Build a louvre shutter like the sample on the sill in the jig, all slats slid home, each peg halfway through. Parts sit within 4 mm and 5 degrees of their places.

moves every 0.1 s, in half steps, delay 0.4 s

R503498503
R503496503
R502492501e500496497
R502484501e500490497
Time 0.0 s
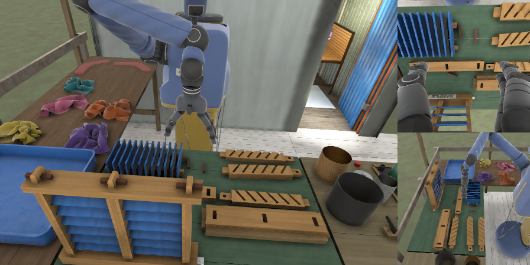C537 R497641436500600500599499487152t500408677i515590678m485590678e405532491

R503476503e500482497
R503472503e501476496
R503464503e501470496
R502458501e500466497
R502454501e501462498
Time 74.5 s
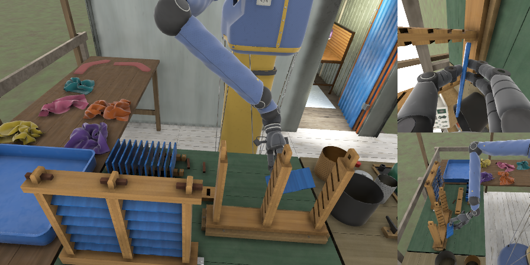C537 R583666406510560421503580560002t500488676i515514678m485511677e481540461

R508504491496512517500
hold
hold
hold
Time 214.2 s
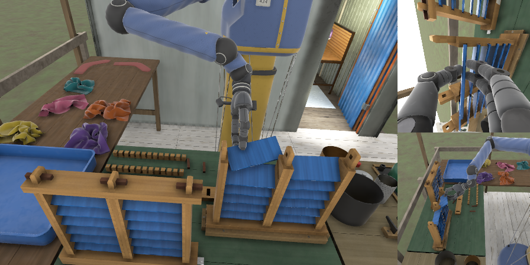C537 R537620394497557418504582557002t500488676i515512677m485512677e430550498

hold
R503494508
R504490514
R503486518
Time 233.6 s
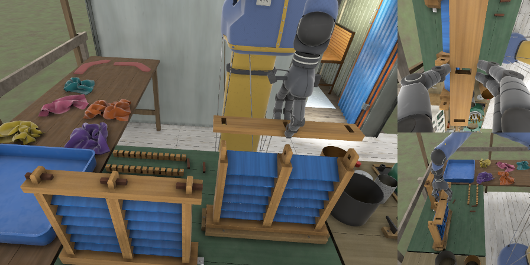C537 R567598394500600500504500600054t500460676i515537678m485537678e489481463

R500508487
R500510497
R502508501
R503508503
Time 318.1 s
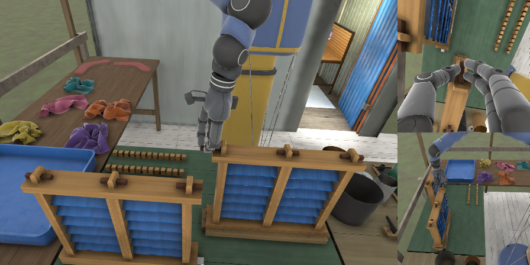C537 R510608382487599502488497599006t500482676i515510678m485510677e472482470

R512500505499510492500
R509496505500504494500
R506496502
hold
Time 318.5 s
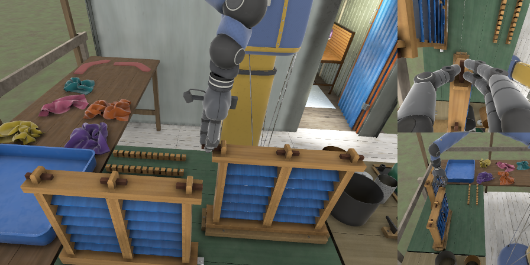C537 R511608384492600503503497600006t500482677i515510678m485510677e469484471

hold
Rt500516493i500488494m500488494
Rt500505498i500496498m500496498
Rt500499500i500501500m500501500
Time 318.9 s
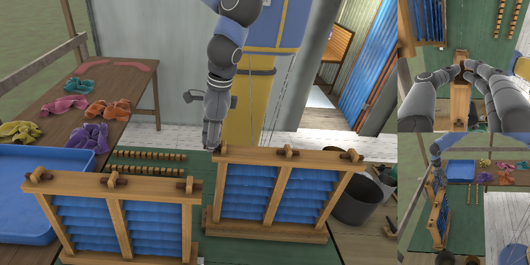C537 R512608384496600503506497600006t500482677i515510678m485510677e467485471

Rt500498500i500502500m500502500
Rt500497500i500503500m500503500
Rt500497500i500504500m500504500
Rt500497500i500503500
Rt500499500i500506500m500506500
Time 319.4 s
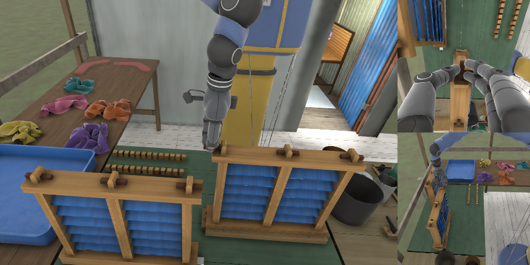C537 R512608384496600503505497600008t500480677i515511678m485511678e467485471

R499496504t500502500
R479498503498500496500
R455498500497500495500
R440498499495500493500e462506523
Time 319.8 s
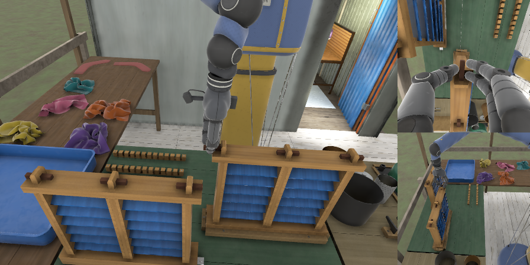C537 R512608384496600503505497600015t500477677i515515678m485514678e467485471

R447496494495500493500e467508519
R470494482e494512500
R495496472
R517496478
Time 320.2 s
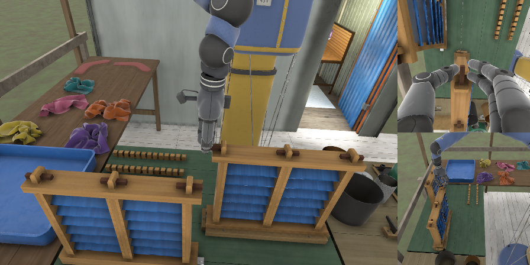C537 R507609384498600502505498600018t500479677i515519678m485519678e462486474

R528496492
R530496502
R527496505
R521496503
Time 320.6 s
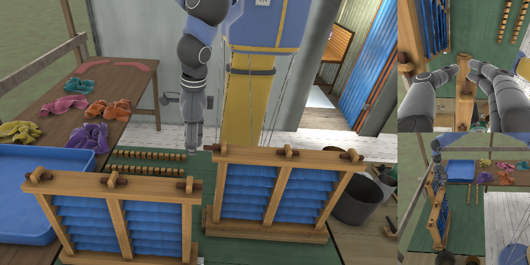C537 R499608380501600501505499600018t500479677i515519678m485519678e460486475

R518498500
R513498500
hold
hold
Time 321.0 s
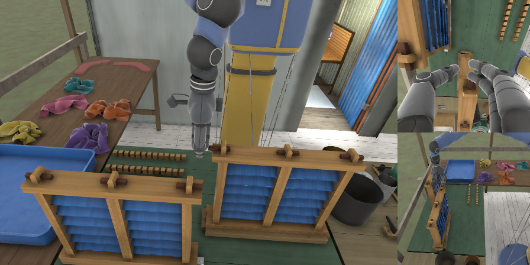C537 R505608378501600501505499600018t500479677i515519678m485519678e463487473

hold
hold
hold
R495480503
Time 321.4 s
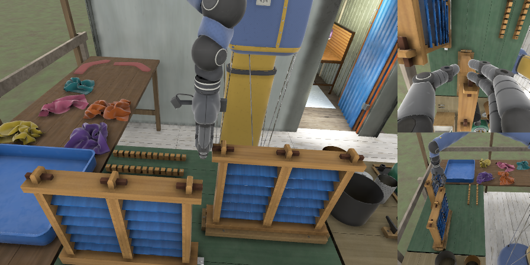C537 R507608378501600501505499600018t500479677i515519678m485519678e464487473

R490462505
R494440510
R500428521t500496500i500505500m500505500
R504434551t500488500i500513500m500513500e474464530
R506452579500500500500t500485500i500516500m500516500e456470541
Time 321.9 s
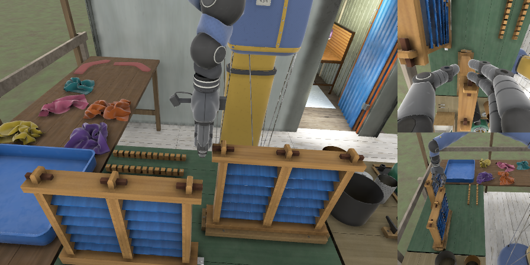C537 R506606378501600500505500600018t500479677i515519678m485519678e463486473

R507466590e449480546
R508472594e449488546
R508474594e452490546
R508474592e456490544
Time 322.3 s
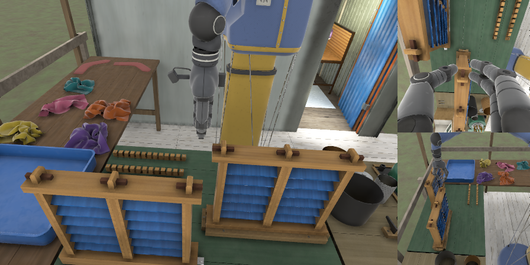C537 R505593386501600500505500600031t500472677i515526678m485526678e459478479

R507478577
R507482559
R507490532
R504496511
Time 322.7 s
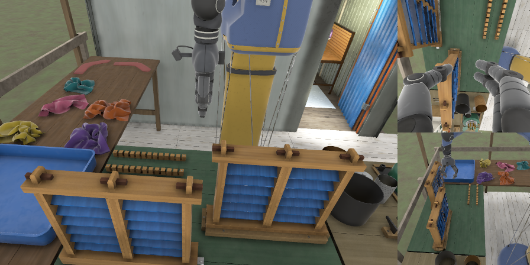C537 R506587406501600499505501600049t500464677i515536678m485535678e446473490

hold
hold
hold
hold
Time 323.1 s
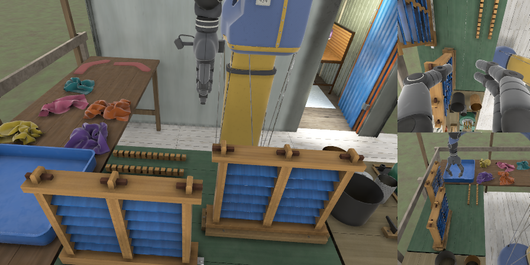C537 R506584416501600499505501600050t500463677i515536678m485536678e440472497

hold
hold
hold
hold
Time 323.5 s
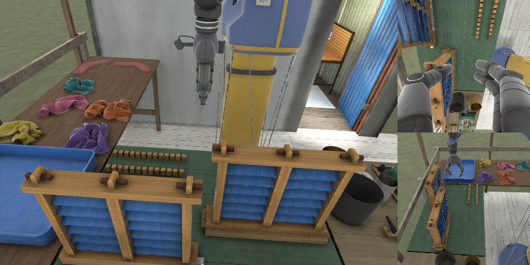C537 R506585416501600500505500600050t500463677i515536678m485536678e440472497

hold
hold
hold
hold
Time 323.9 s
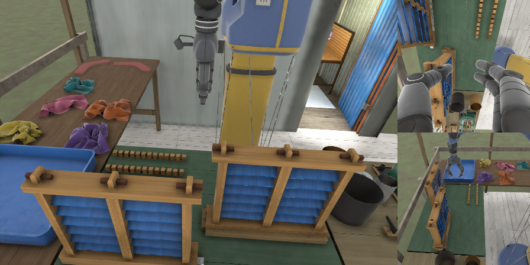C537 R506585416501600500505500600050t500463677i515536678m485536678e440472497

hold
hold
hold
hold
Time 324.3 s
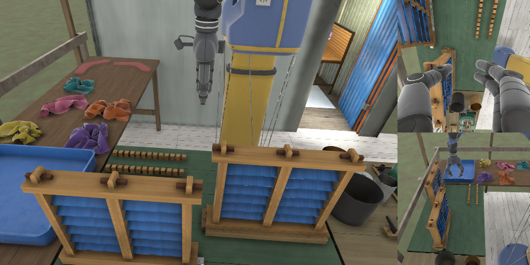C537 R506585416501600500505500600050t500463677i515536678m485536678e440472497

done
